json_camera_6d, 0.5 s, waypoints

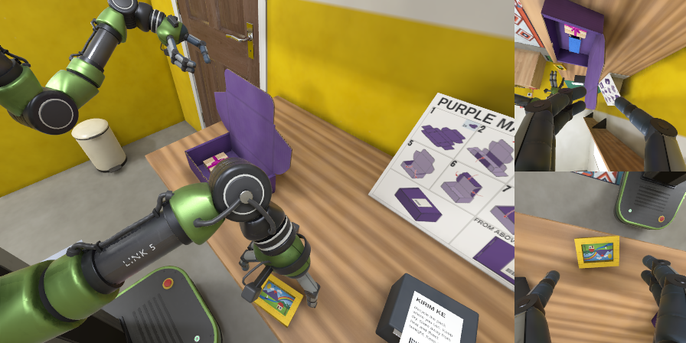R 39 202 447, 2 69 72, -84 -38 39, 118, tips 0 -68 145, 12 67 147, -12 67 146. L -172 -319 697, 66 75 2, 63 -57 53, 40, tips 0 29 146, 12 -28 147, -12 -28 147. Base. Camera 1371, -3 -70 -71
{"right": {"position": [0.039, 0.202, 0.447], "rotation": [-0.543, 0.614, -0.573, -0.839, -0.379, 0.390], "gripper": 0.118, "thumb": [0.000, -0.068, 0.145], "index": [0.012, 0.067, 0.147], "middle": [-0.012, 0.067, 0.146]}, "left": {"position": [-0.172, -0.319, 0.697], "rotation": [-0.406, 0.336, 0.850, 0.629, -0.572, 0.527], "gripper": 0.040, "thumb": [0.000, 0.029, 0.146], "index": [0.012, -0.028, 0.147], "middle": [-0.012, -0.028, 0.147]}, "base": [0.000, 0.000, 0.000]}

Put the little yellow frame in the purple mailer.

{"right": {"position": [0.041, 0.257, 0.493], "rotation": [-0.564, 0.605, -0.562, -0.825, -0.385, 0.413], "gripper": 0.118, "thumb": [0.000, -0.068, 0.145], "index": [0.012, 0.067, 0.146], "middle": [-0.012, 0.067, 0.146]}, "left": {"position": [-0.172, -0.319, 0.698], "rotation": [-0.406, 0.336, 0.850, 0.629, -0.572, 0.527], "gripper": 0.040, "thumb": [0.000, 0.030, 0.145], "index": [0.012, -0.028, 0.147], "middle": [-0.012, -0.028, 0.147]}, "base": [0.000, 0.000, 0.000]}
